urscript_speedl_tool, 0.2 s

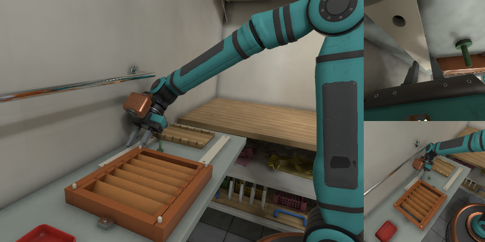R -135 324 728, -36 70 -61, 90 10 -42, 30. Camera 345, 2 30 95, 100 -6 0

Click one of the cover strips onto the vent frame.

speedl(in_tool([-0.062, 0.019, -0.050, 0.28, 0.05, -0.22]), a=5)
rq_move(255)
